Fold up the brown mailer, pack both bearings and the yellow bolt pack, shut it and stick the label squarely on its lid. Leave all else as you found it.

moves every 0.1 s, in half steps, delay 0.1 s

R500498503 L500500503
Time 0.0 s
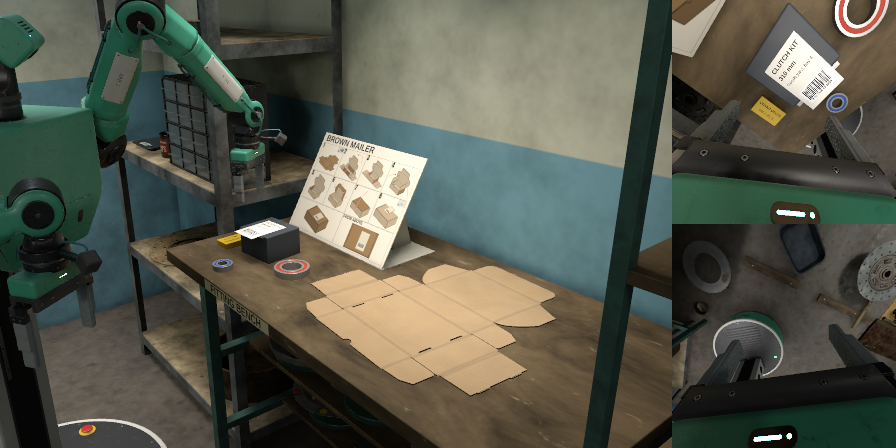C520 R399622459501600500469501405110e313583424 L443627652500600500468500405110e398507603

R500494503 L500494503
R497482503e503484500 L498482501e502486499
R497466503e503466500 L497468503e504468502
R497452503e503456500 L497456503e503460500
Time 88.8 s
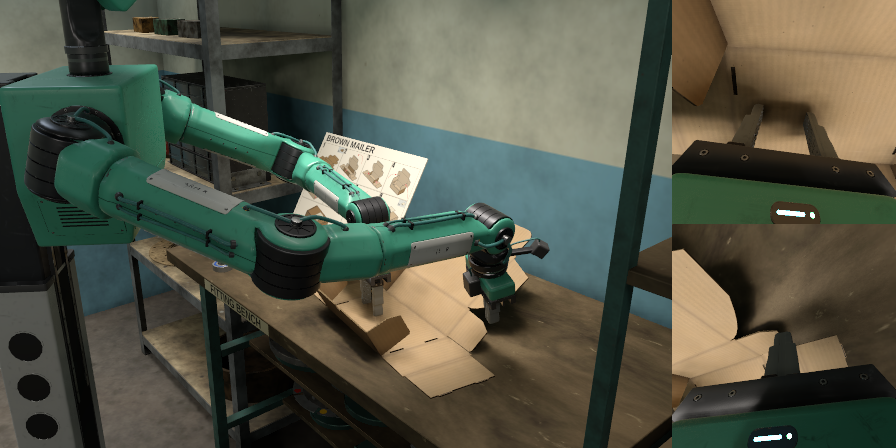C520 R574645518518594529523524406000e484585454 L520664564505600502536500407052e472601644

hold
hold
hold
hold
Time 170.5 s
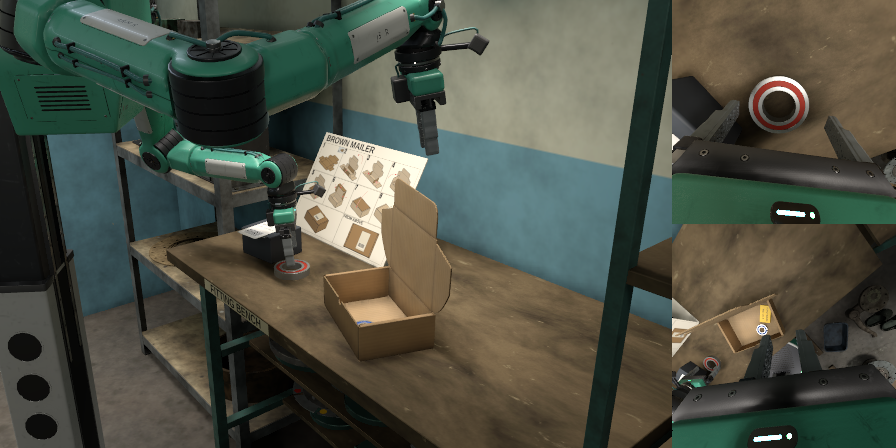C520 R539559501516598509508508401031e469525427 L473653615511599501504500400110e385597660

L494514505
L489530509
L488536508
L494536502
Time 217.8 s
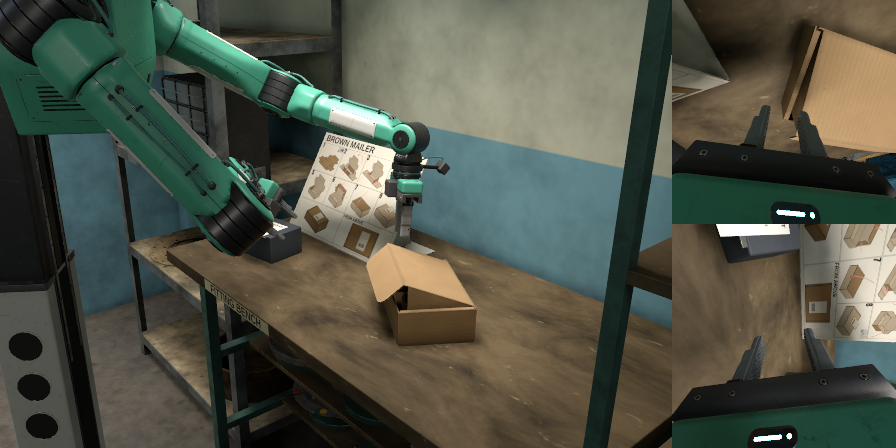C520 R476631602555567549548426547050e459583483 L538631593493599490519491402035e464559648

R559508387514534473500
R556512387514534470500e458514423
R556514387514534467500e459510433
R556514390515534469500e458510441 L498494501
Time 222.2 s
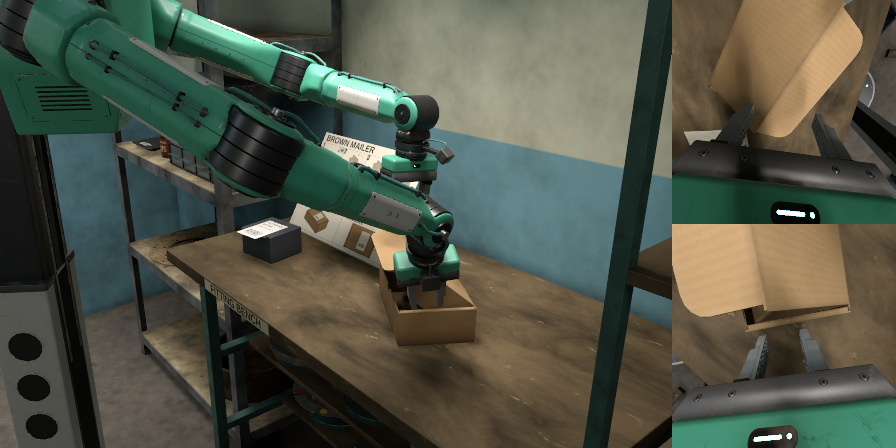C520 R544641525501591542600495508040e477548451 L536614563490600498407490463075e476546629

R494520515501498510500 L499530474497554497500
R494522505500500503500 L499520483497534497500
R494518502 L498510491499516498500
R497514500
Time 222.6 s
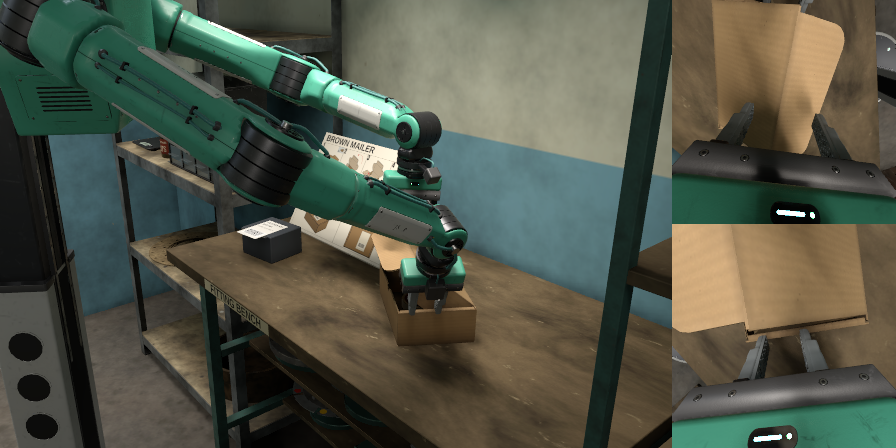C520 R543646527496590542600500509040e477552456 L537619558491600499401491491075e476548623

R498508501
R498508501
R498508501
hold
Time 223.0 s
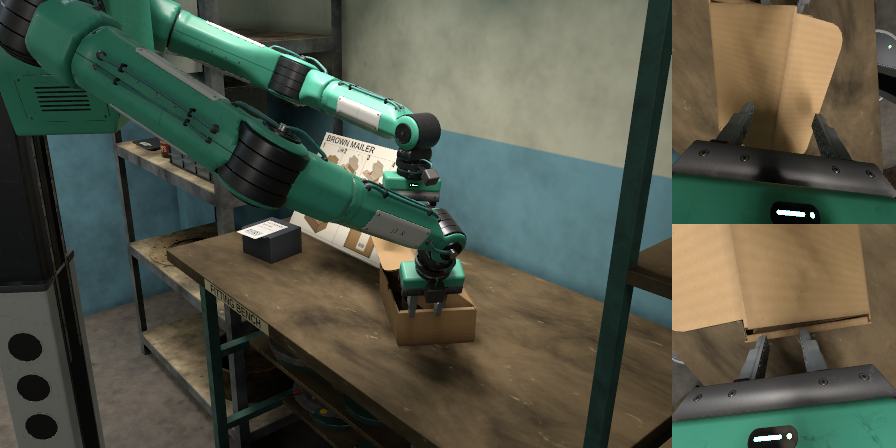C520 R544646527496590543600500509040e477553457 L537619558491600499401491491075e476548623

hold
hold
hold
L501500504
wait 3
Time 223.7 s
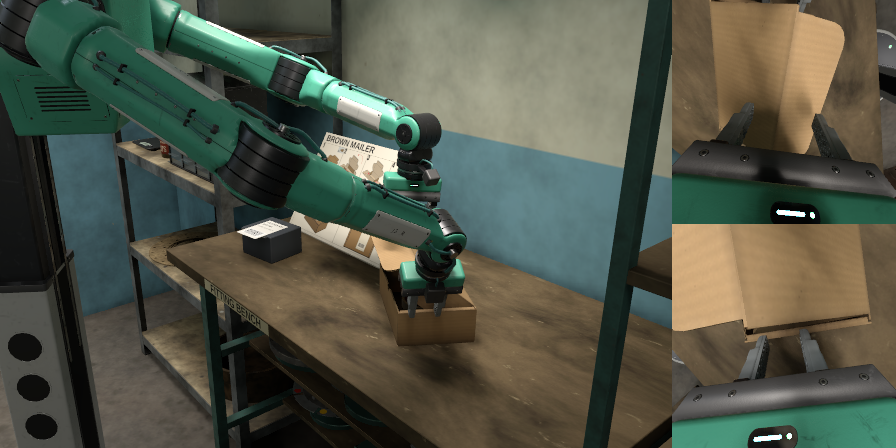C520 R544646527496590543600500509040e477553457 L537619558491600499401491491075e476548623

L496520501
L494538500
L494534500500500503500
L498518501
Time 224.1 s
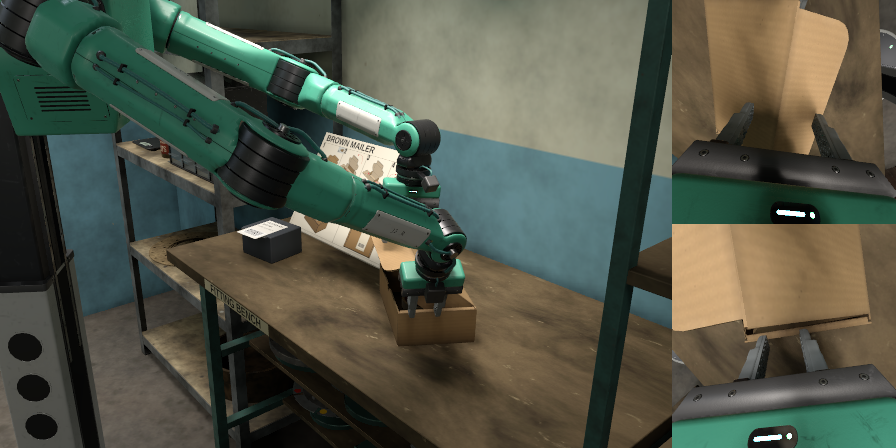C520 R544646527496590543600500509039e477553457 L536624558491600499401491491075e475550621

L504512502500500494500
L508514504501500486500
L508514504500500484500
L507512502500500487500
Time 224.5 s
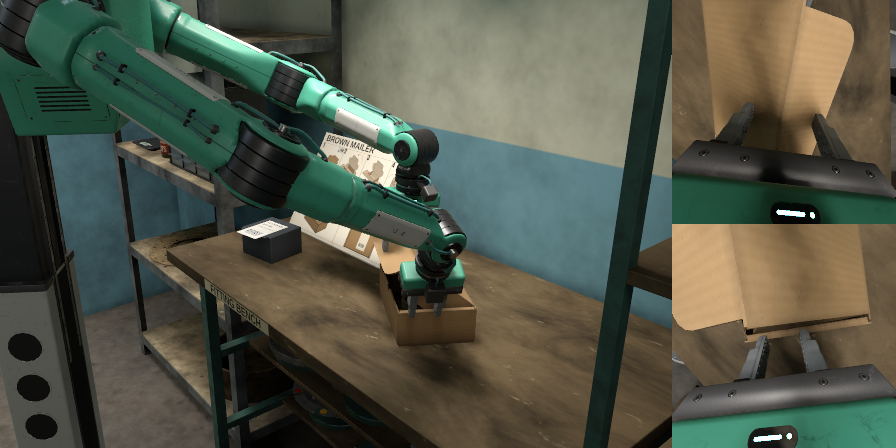C520 R544646527496590543600500509039e477553457 L538628558498600500400498491075e474552622

L508514501501500489500e500498497
L510516502501500492500
L513514502500500494500
L513516502500500494500
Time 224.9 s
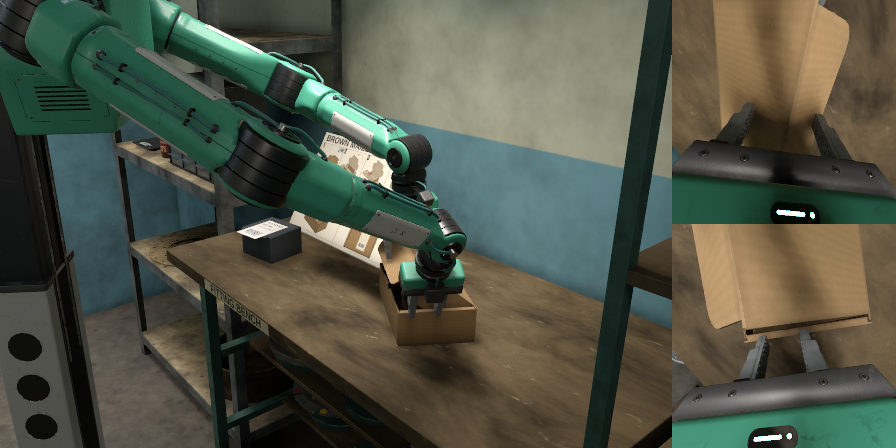C520 R544646527496590543600500509039e477553457 L540631558503600500400503491075e474552622

L513518502500500494500
L511520504499500493500
L510518502501500492500
L507518502501500489500
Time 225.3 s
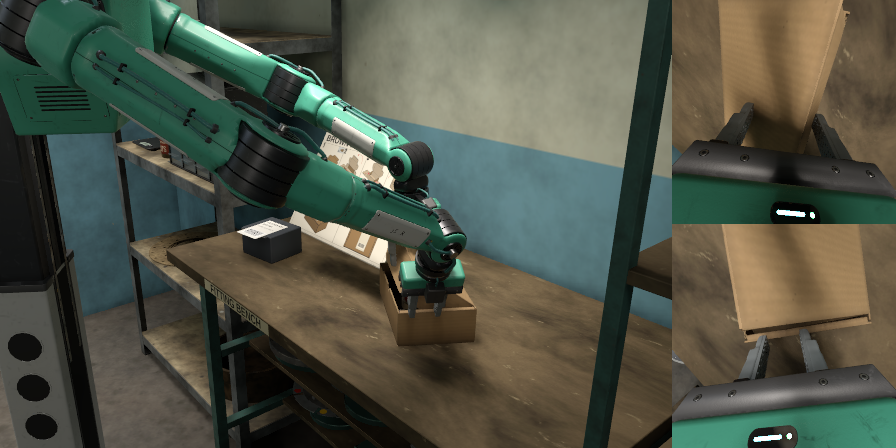C520 R544646527496590543600500509039e477553457 L542635559508600501401508491076e473553620

L504520502501500486500
L500518503501500486500
L497516503501500486500
L497514503500500487500
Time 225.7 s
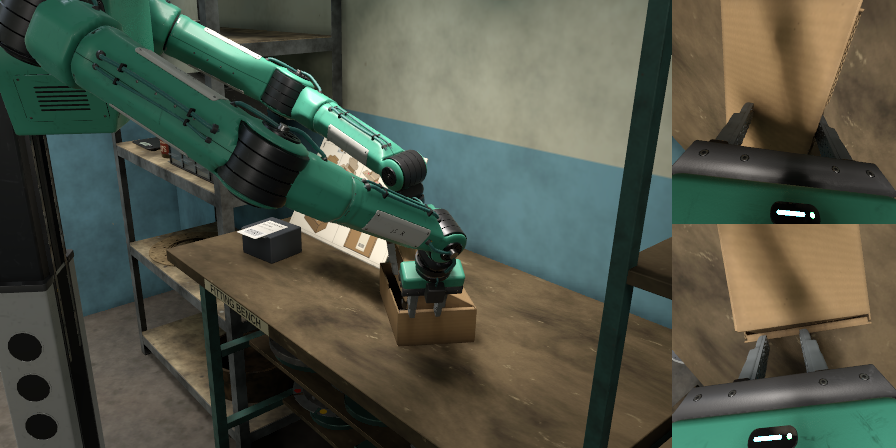C520 R544646527496590543600500509039e477553457 L542639559516599502402516491076e472556622

L493510501500500494500
L490504501500500503500
L490506501498500507500
L490506501499500508500
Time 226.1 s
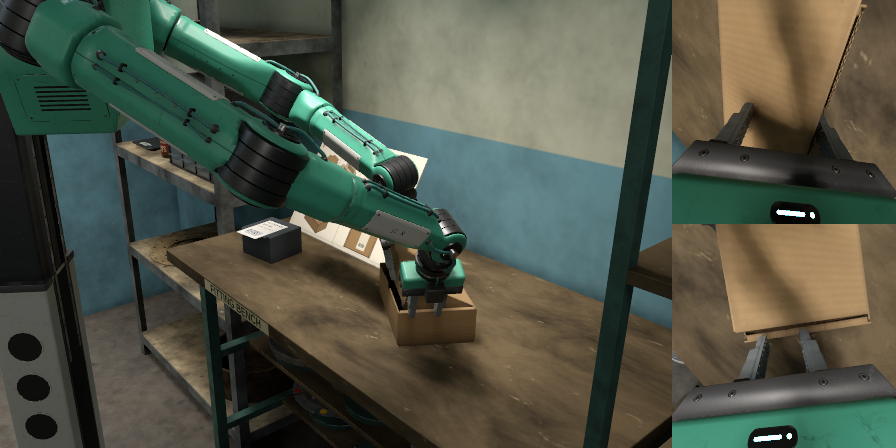C520 R544646527496590543600500509039e477553457 L541640559518598502402518491076e472557623

L490506501499500511500
L492506499499500511500
L493504501499500508500
hold
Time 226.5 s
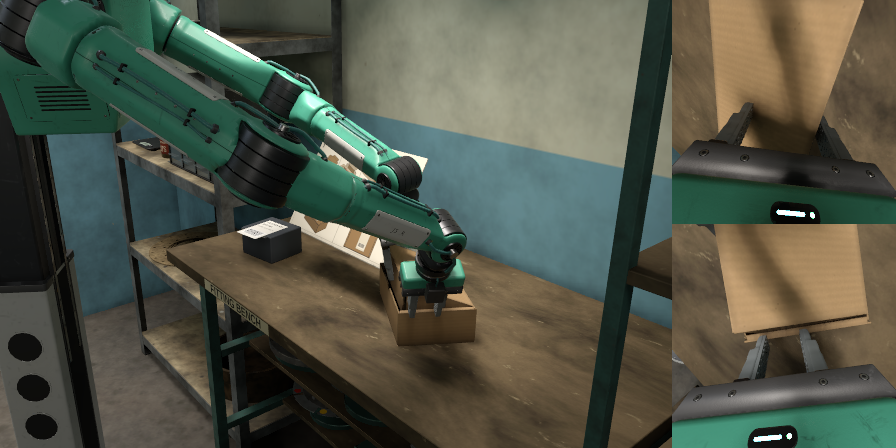C520 R544646527496590543600500509039e477553457 L540641558513599501401513491077e472557621

hold
L490506501500502503509
L484510500500502503533
L477512501500500503500
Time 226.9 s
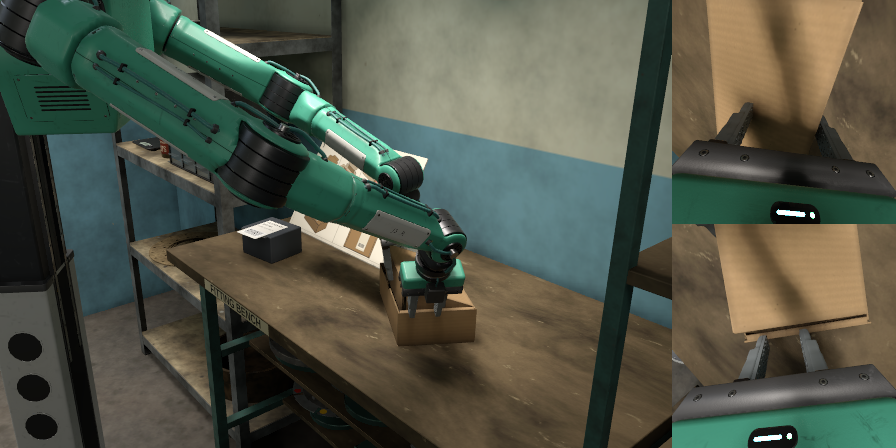C520 R544646527496590543600500509039e477553457 L539642558512599501401512491093e471558621

L476510499
L479512500500500506500
L482514500499500508500
L487514500499500511500
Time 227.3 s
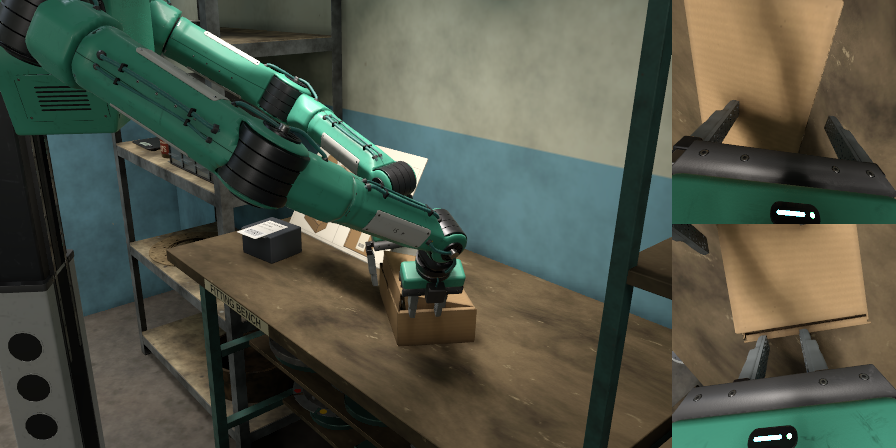C520 R544646527496590543600500509039e477553457 L536644558510600501401510491110e470559622

L490514501499500511500
L493510501499500511500
L493506501499500511500
L496502501
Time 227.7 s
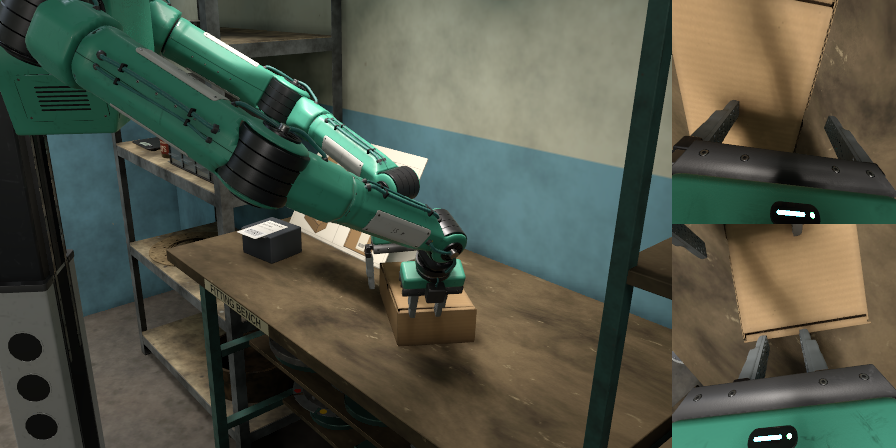C520 R544646527496590543600500509039e477553457 L534647558503600500400503491110e470560619

L496500501
L497490503
L497478503
L498458501e515478511
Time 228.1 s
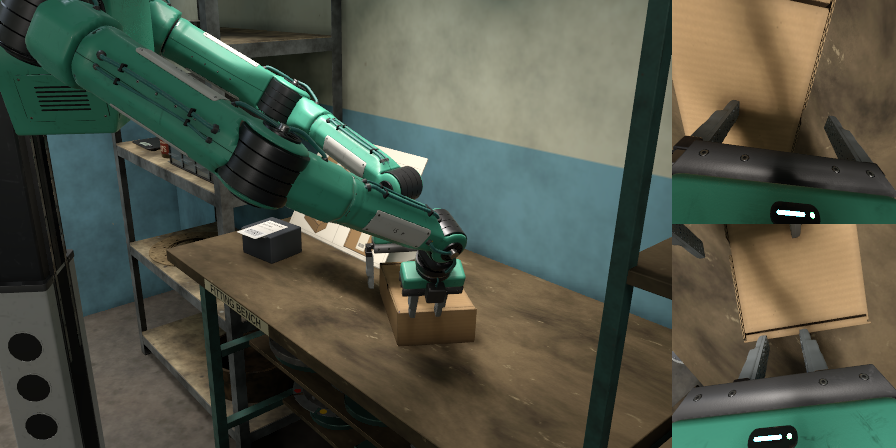C520 R544646527496590543600500509039e477553457 L534645558501600500400501491110e470559619

L498446501
L500442503
L497450503
L500470503
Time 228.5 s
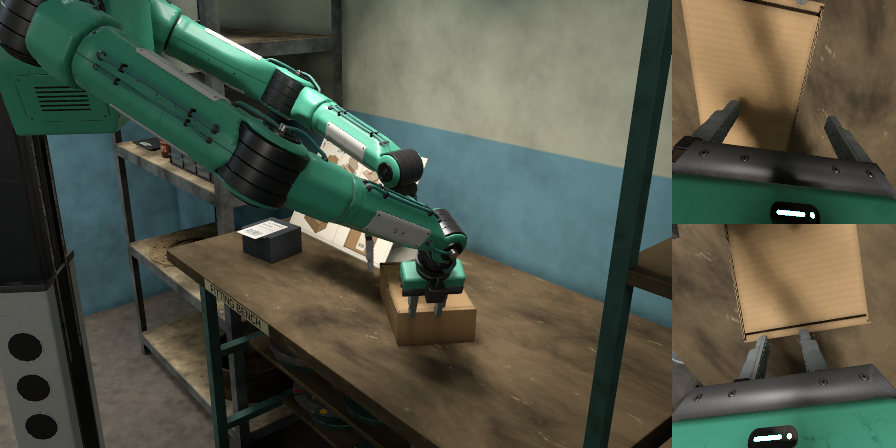C520 R544646527496590543600500509039e477553457 L534634558501600500400501491110e473554625

L498490501
L498498501
hold
R496504501 L501498504500498500500
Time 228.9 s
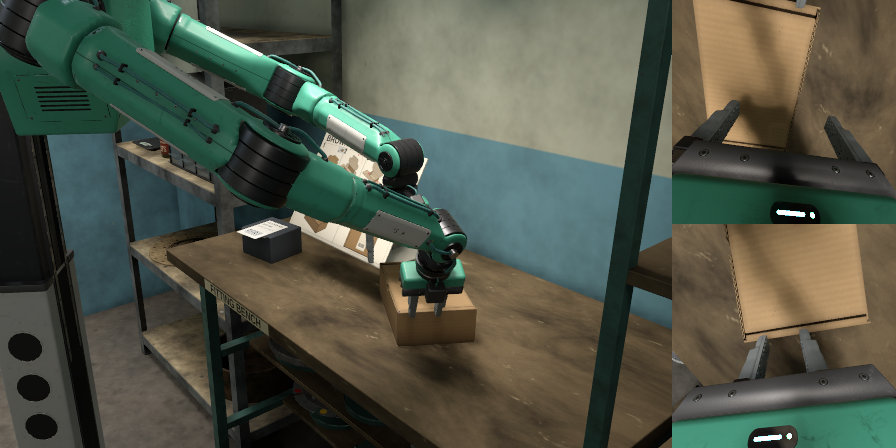C520 R544646527496590543600500509039e477553457 L534632558501600500400501491110e473553625

R496484498 L507488518500488503500
R493460495499500498500 L515480537500472503460
R479446497498496491500 L522480557500450503460
R454446502498492486500e492462444 L528484570500434506460
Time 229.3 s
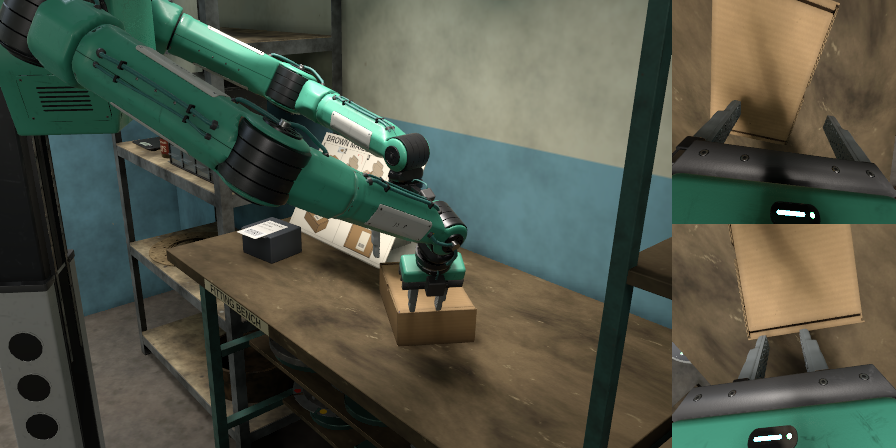C520 R542640526498591542599497510040e476549451 L538629565499600500405499470084e473552629

R427450520499490483500e489460444 L532492578498426507460
R412452535500488482510e487468454 L535500578500424506469
R405456552504488483500e487478466 L536506577500424506500
R401464563507486484500e490490479 L536506577500424506500
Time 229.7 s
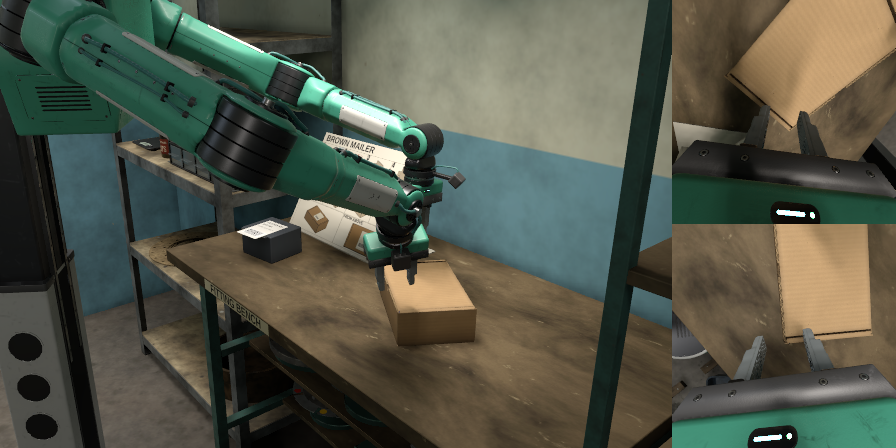C520 R522628535508590543597482519050e473541439 L547629584494600497443494418035e473552633

R403478577511484482500e493508495 L532508572500424506500
R409490588515482484500 L529506562500426506500
R416500595518482484500 L523502549498426504500
R421508598521482482500 L514500535498430504500
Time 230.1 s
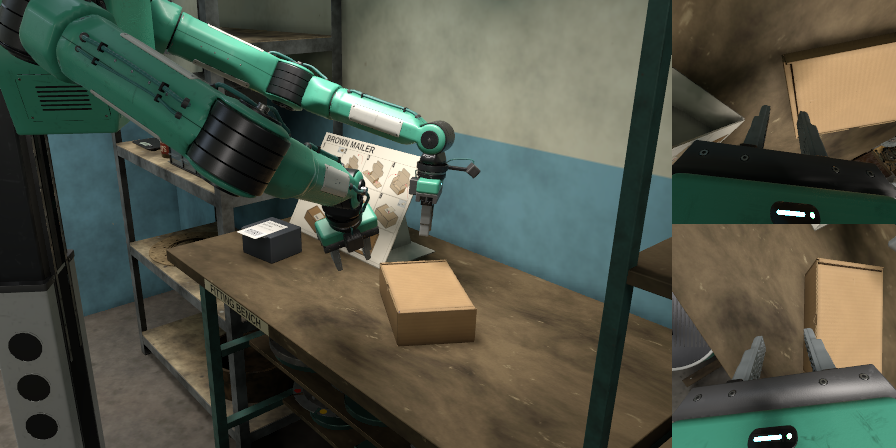C520 R505627551513584553591469527050e471545440 L553631595492599492489491401035e473552633

R422512600521482482500 L504500520500456503500
R424512602519484482500 L500500506
R424512602514488483500 L497498500
R425512603509490482500
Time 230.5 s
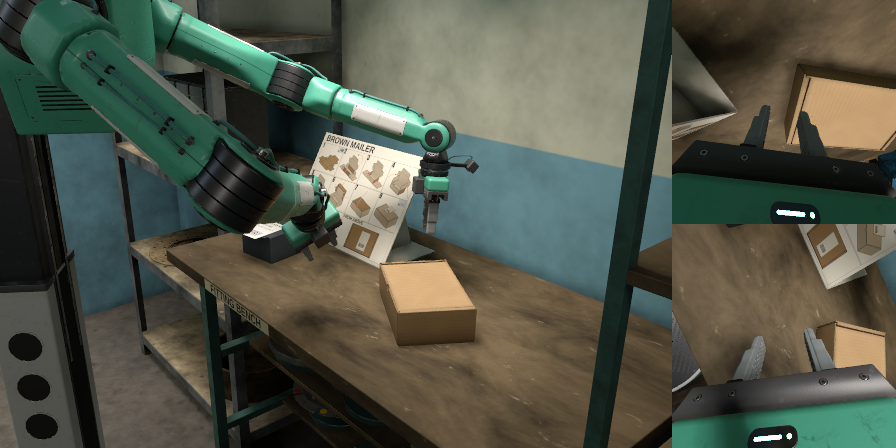C520 R487630576517573566581452533050e467562449 L554631597492599491509491401035e473552633

R426512602500494479500 L496498501500500500500
R425512600495498478500
R425512600489502478500
R427512599485502479500e473560617
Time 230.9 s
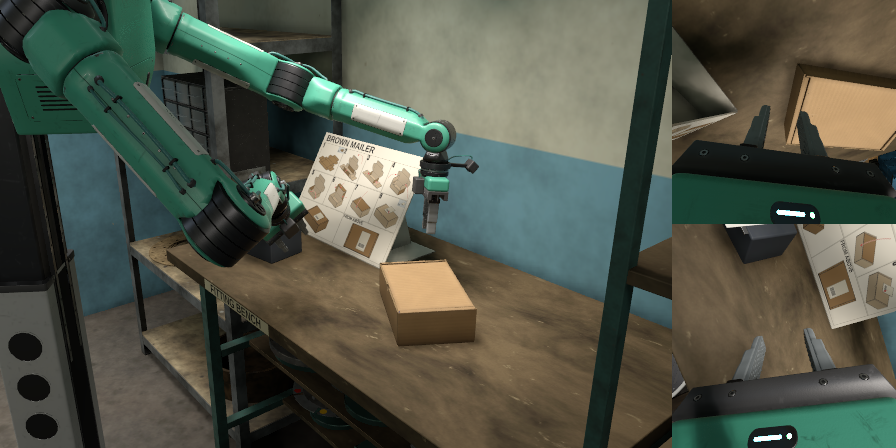C520 R473633595526573563573442536050e459580468 L554631597492599490509491401035e473552633

R428512600482502479500e475548629
R427514599480504480500e470538635
R425514597482502479500
R423510592485498479500
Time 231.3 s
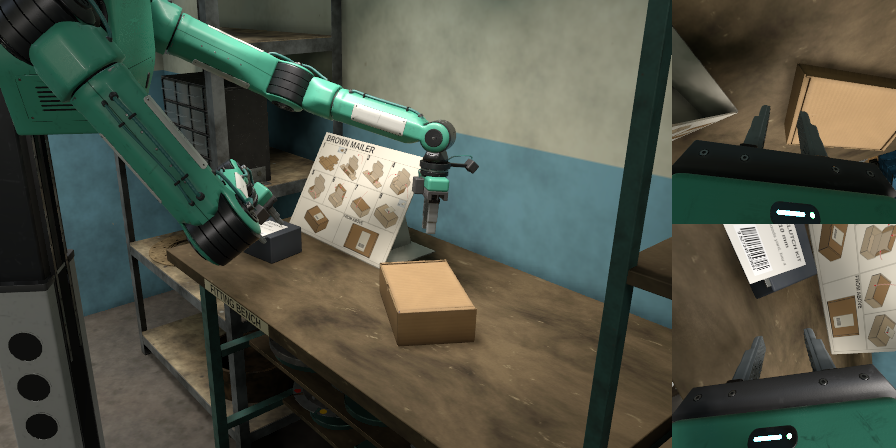C520 R458636617539576552565437544050e452589497 L554631598492599490509491401035e473552633

R421508574490496482500
R426504552496494483500
R438502529497490481500
R452500512499490483500e488502523
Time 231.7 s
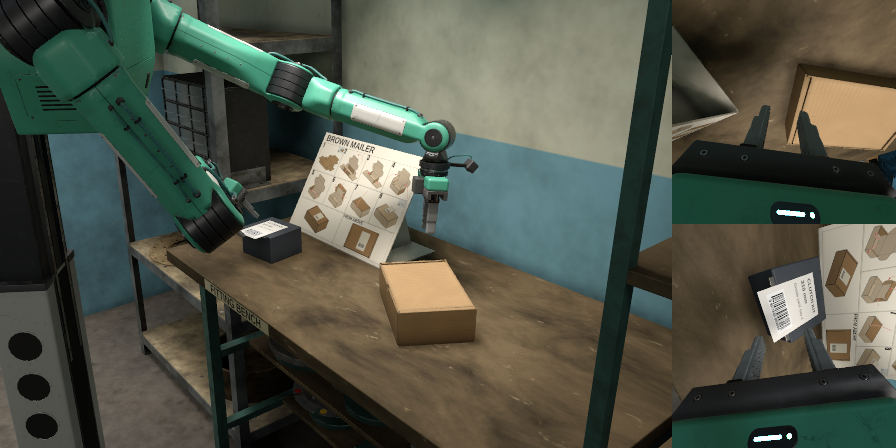C520 R442638630547573550553431550050e443592513 L554631598492599490509491401035e473552633

R474498501499494490500
hold
hold
R499500498
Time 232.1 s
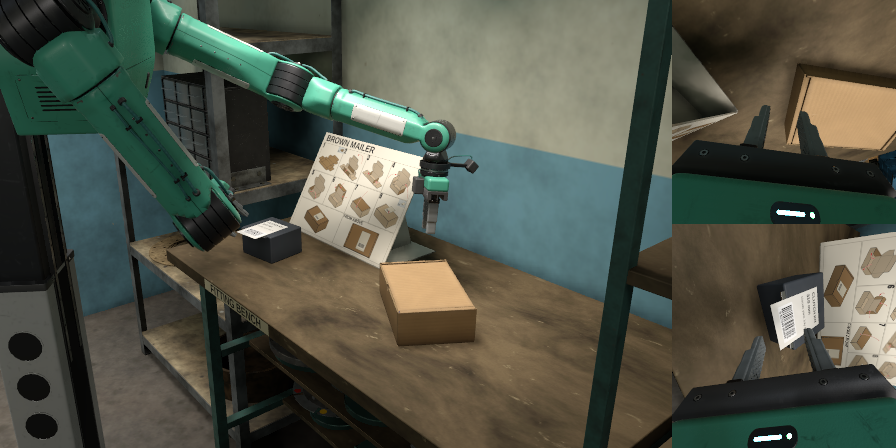C520 R439638630549571551548429552050e443592515 L554631598492599490509491401035e473552633

hold
hold
L495496497
L495496494
hold
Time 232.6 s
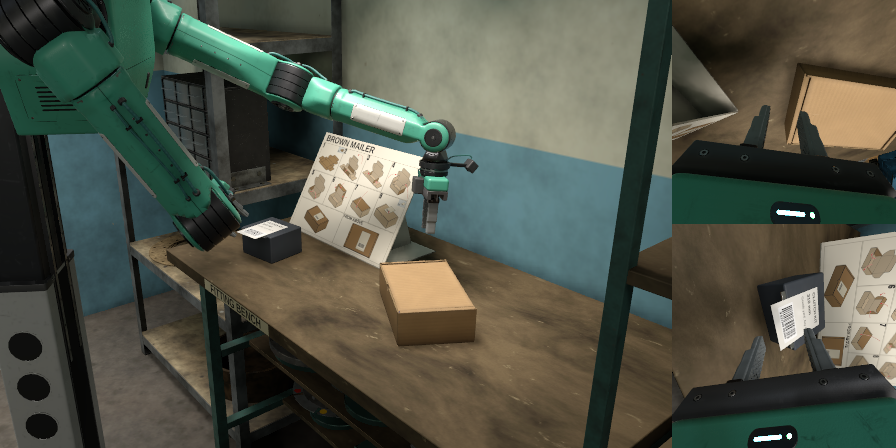C520 R439638630549571551549429552050e443592515 L553631597492599490509491401035e473552633

hold
hold
R507512505 L496496498
R519526513
R521528519
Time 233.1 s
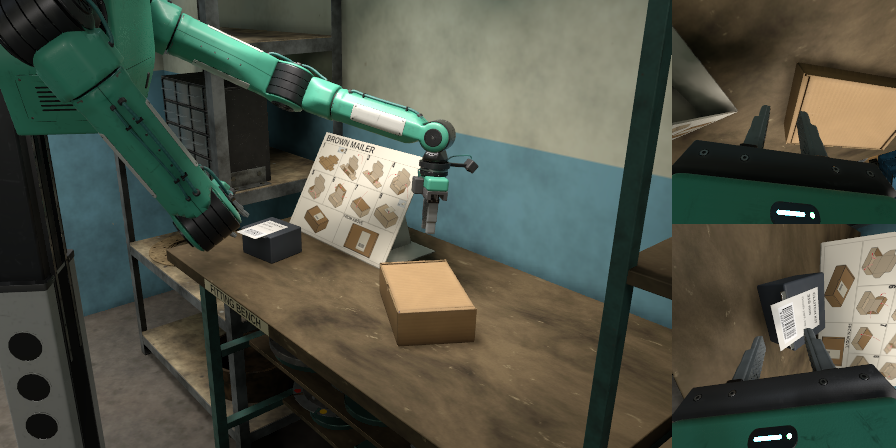C520 R441641632549571551549429552050e442592516 L553631597492599490509491401035e472552633

R517524517
R510518512
R505510506
hold
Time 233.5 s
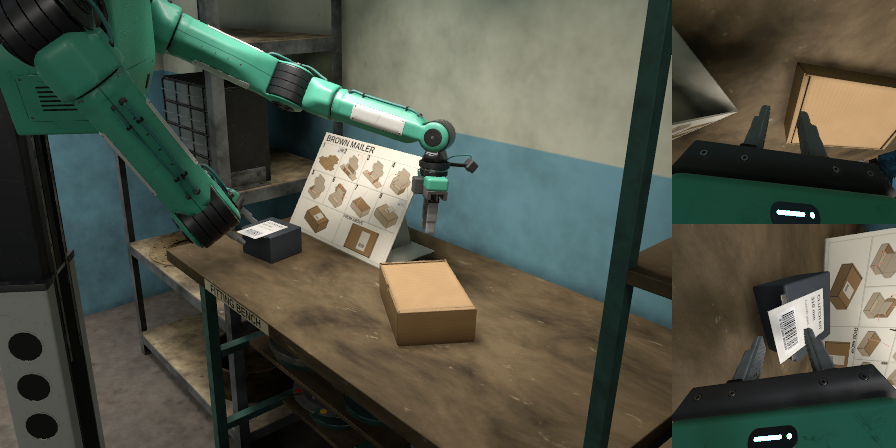C520 R444645635549571551549429552050e441591518 L553631597492599490509491401035e472552633

R499500498
R499500498500502500460
R499498498500502500460
R497496497500500500465
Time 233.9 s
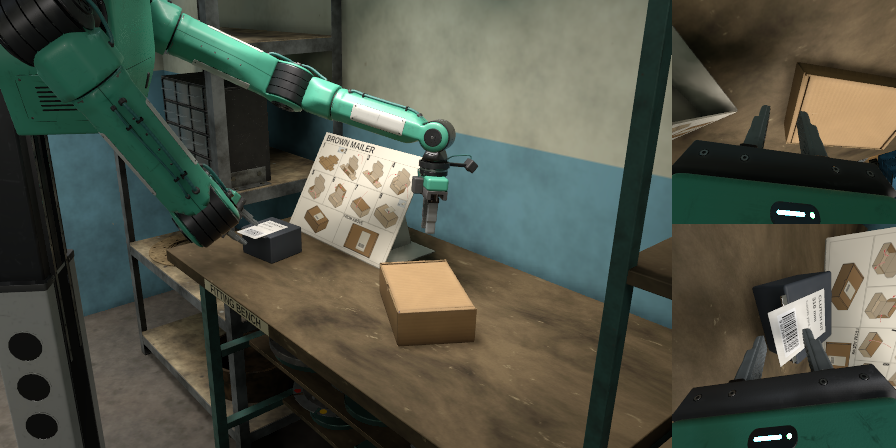C520 R445646635549571551549430551025e441591519 L553631597492599490509491401035e472552633

hold
hold
R505510503
R505510503
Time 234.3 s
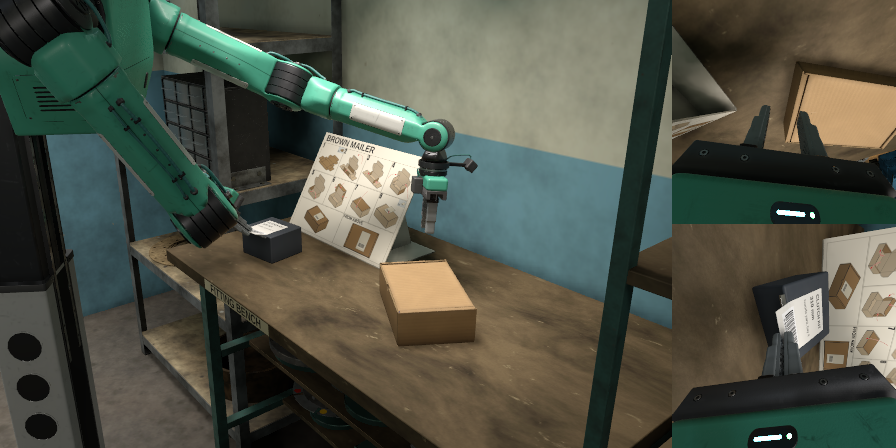C520 R444644635549570552549429550003e441591518 L553631597492599491509491401035e473552633

R505502503
R505490503
R504474502
R502458499
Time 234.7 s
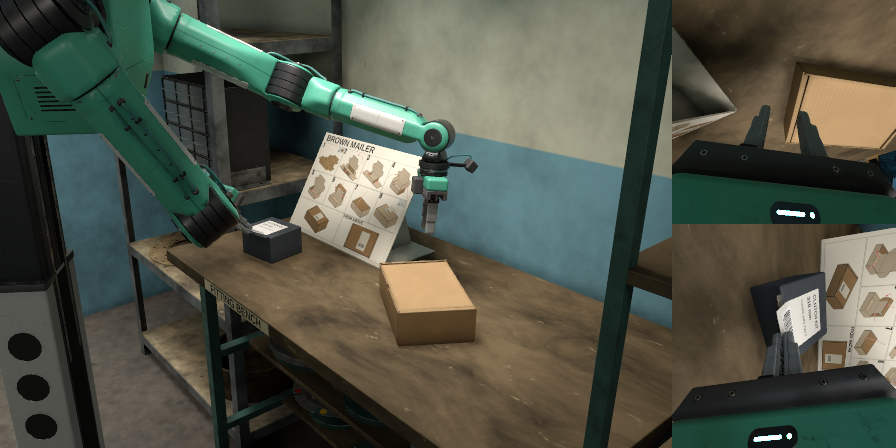C520 R444641635549570552549429550001e442591518 L553631597492599490509491401035e473552633

R498434494e524484501
R498418494500500500500e528480505
R497420497e524482506
R500432500e518486509
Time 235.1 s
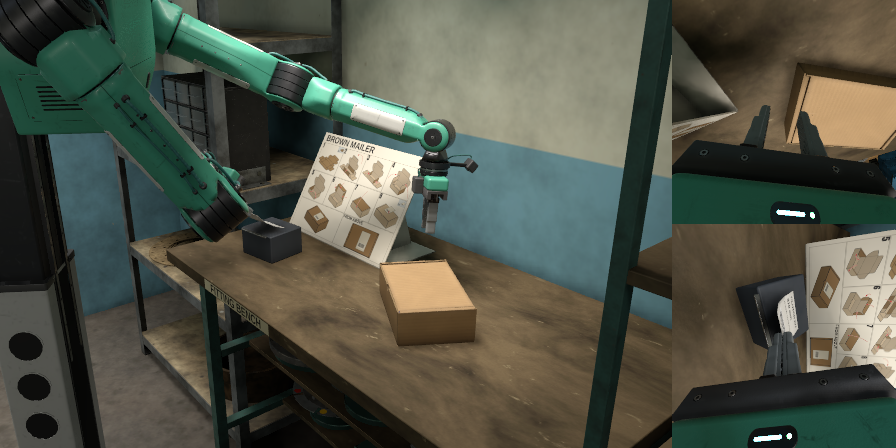C520 R444627635549571551549429551000e447588519 L553631597492599490509491401035e472552633

R498460501e511490507
R498486501
R499496498
hold
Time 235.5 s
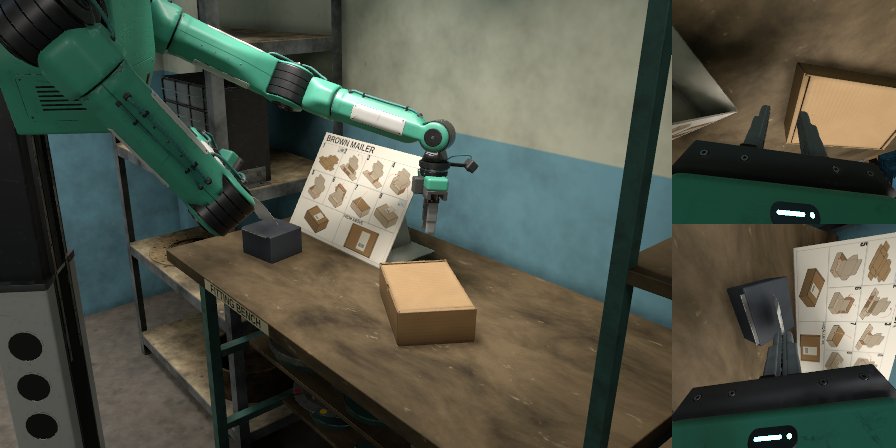C520 R445621635549571551549430551000e448586520 L553631597492599490509491401035e472552633

hold
hold
B500500496
B500500484
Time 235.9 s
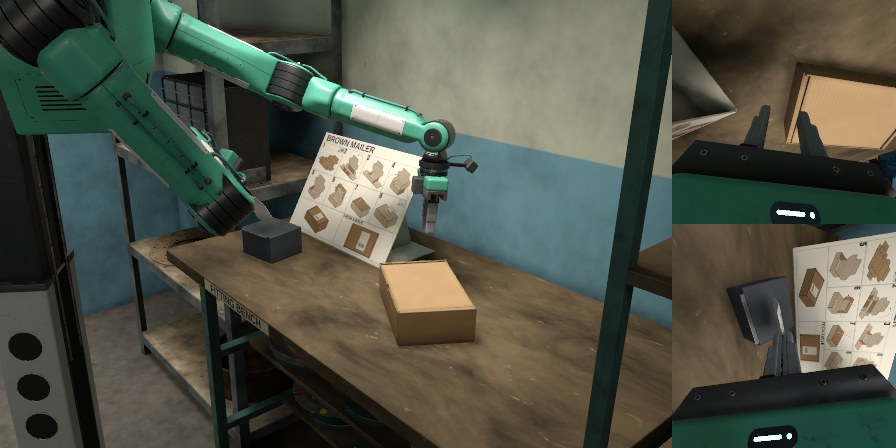C520 R445620635549571551549429551000e448586519 L553631597492599490509491401035e473552633

B500500468
B500500453
B500500442
B500500435
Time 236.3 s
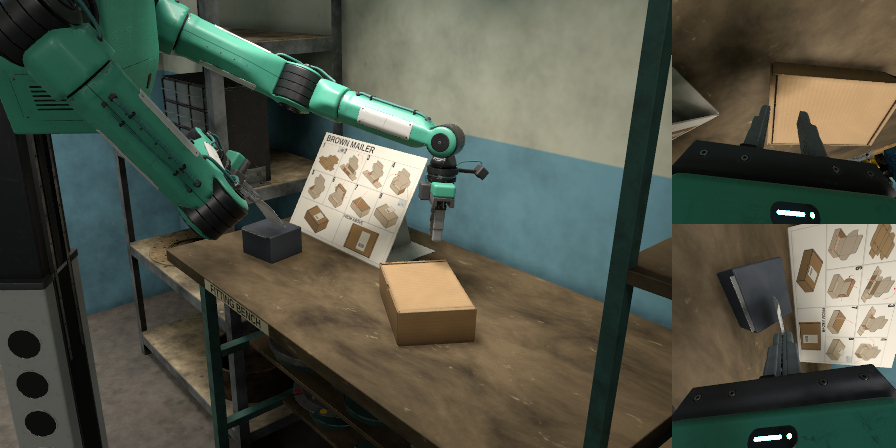C520 R453620627554571545554430545000e443586509 L557631577491599491498491400035e483552619

B500500434
B500500438
B500500445
B500500458
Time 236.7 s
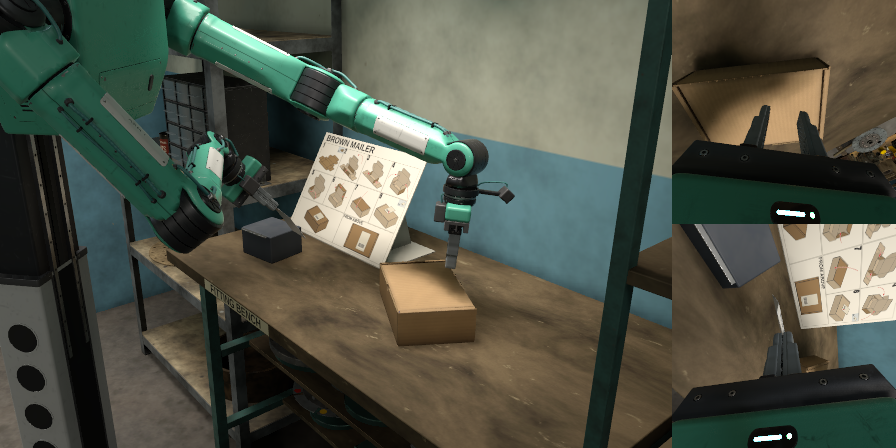C520 R466620610562571534562429534000e434586497 L558631541490599493479491403035e493552597

B500500475
hold
hold
hold
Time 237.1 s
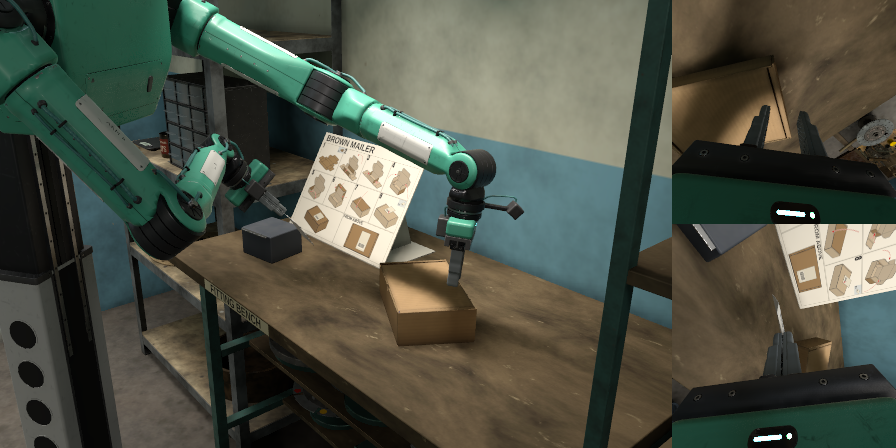C520 R470620603564571530564429530000e431586494 L557631529489599494473491404035e495552592

hold
hold
hold
R521496482500506500500 L495498525500494500500
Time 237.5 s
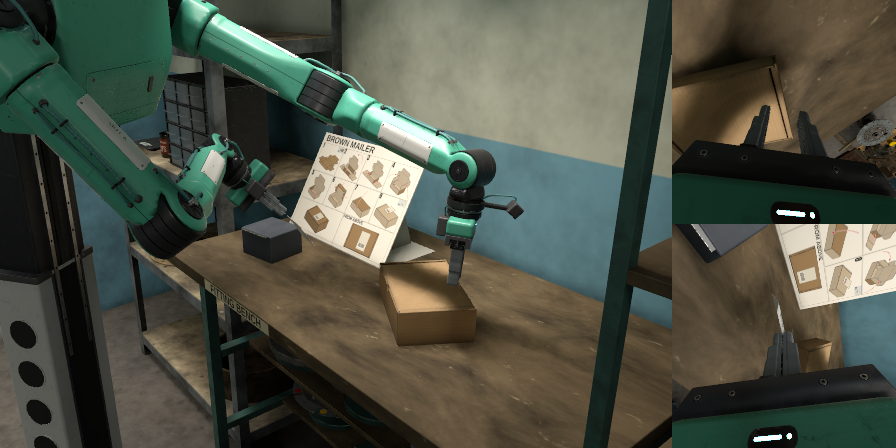C520 R470620604564571530564429530000e431586494 L557631529489599494473491404035e495552592

R548494467500512500500 L494498552501486502500
R571492453500512500500 L495500578503484500500
R587490442500512500500 L494498592503484500500
R596490434500514500500 L492500601501482502500
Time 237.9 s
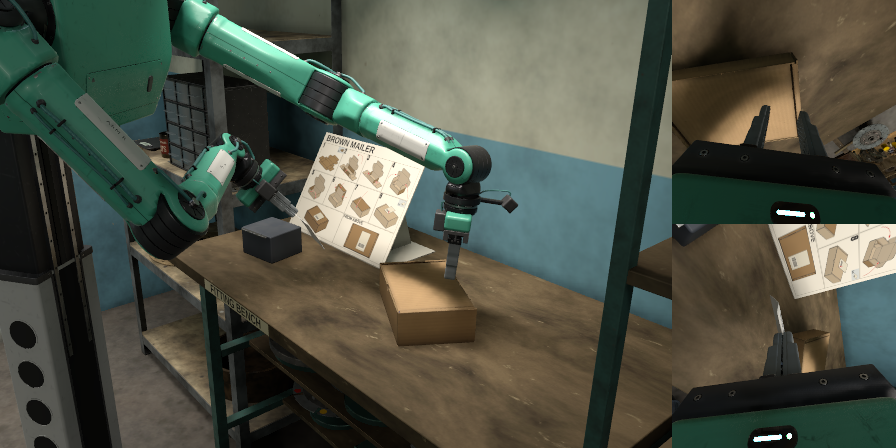C520 R482619596566571525566430525000e435584489 L557631542490599494482493402035e495555609

R596490434502514499500e527476464 L492500601501484502500e491502591
R596490434500514497500e530472467 L491500604501484502500
R596494437499514498500 L492498601501484502500
R597496438500514500500 L492498593501484502500
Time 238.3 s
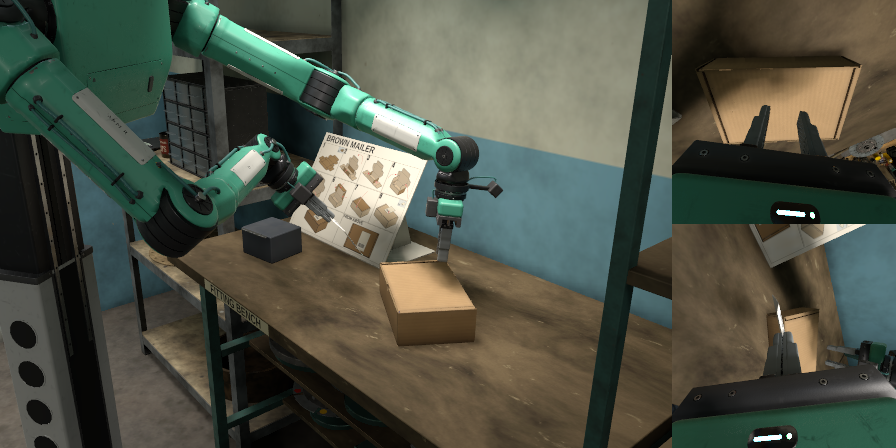C520 R506618580569571517569429517000e440579482 L556631567490599494496493400035e492555630

R599498440500512500500 L493500579501484502500
R600500439500512500500 L495498559501484502500
R600500439500514497500 L495498541503486500500
R594502444500514497500 L496496519503490500500
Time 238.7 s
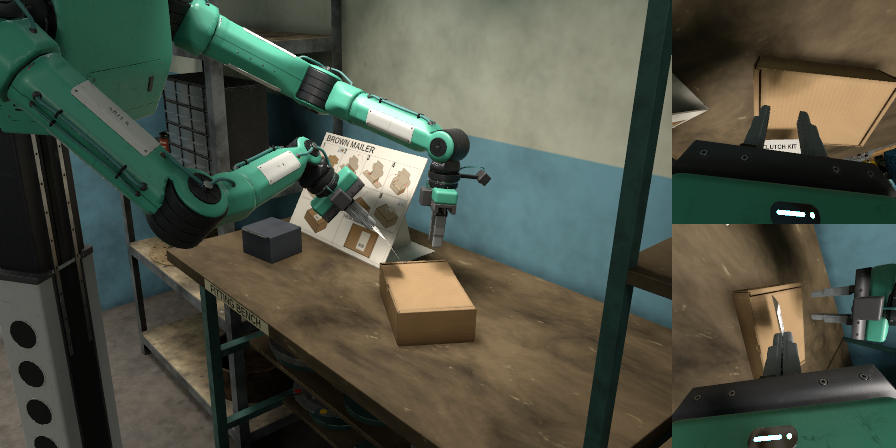C520 R529618568570571510570429510000e445574480 L555631582490599494508494400035e488555640

R584506450500510500500 L497498505
R567508462500506500500e523474512
R550510473
R524522485
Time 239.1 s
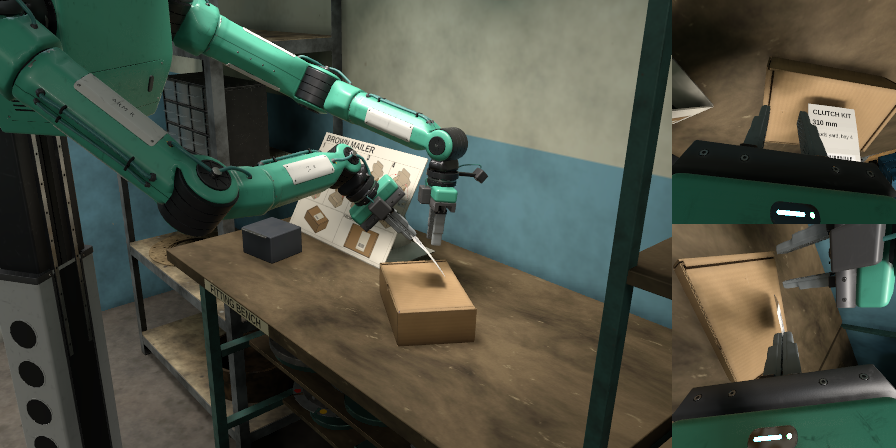C520 R544620560570571507570429506000e449569482 L555631582490599494510495401035e488555641

R505532493
R496526498
R494516500
R486516499500500497500
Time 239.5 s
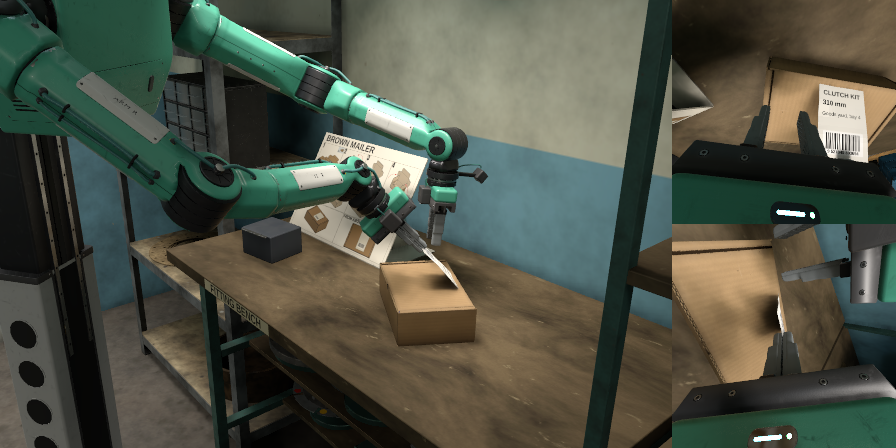C520 R546626558570571507570429506000e448571483 L555631582490599494510495401035e488555641

R477520498500500494500 L498498494
R473524496501500492500 L499500477
R473526496501500489500 L499506456501500502500
R476530497502500490500 L503512435504500502500
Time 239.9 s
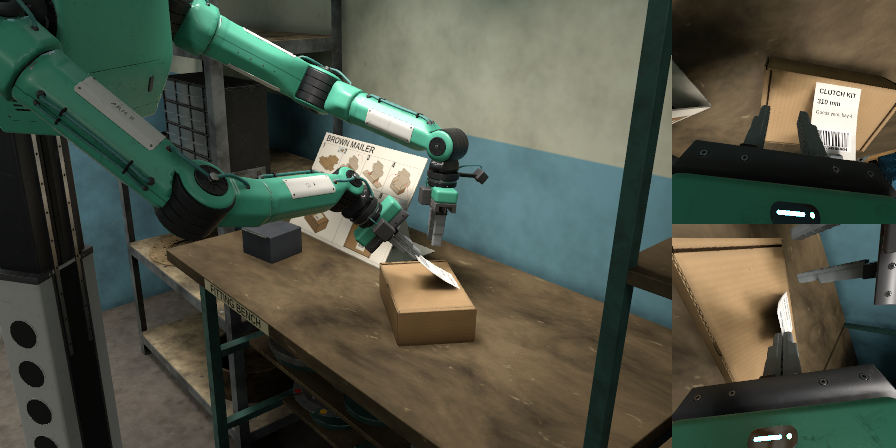C520 R542631558574567507567426506000e444576482 L555632579490599494510495401035e489556636

R479532497502500490500 L505516422504500502500
R482534497501498492500 L503526424
R486532499501498492500 L503538435503500500500
R489528499501500492500 L500542460503500500500
